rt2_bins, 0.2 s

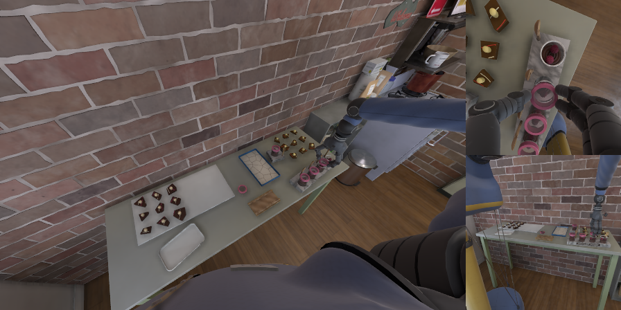R 628 -683 115, 0 -1 -100, -82 -57 0, 43, tips 0 -34 176, 15 30 177, -15 33 178. Base. Camera 132 -26 879, 64 -12 -76, -19 -98 -1

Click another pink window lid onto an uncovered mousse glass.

0 128 128 124 128 128 128 208 128 128 128 128 128 128 128 128 128 128 128 128
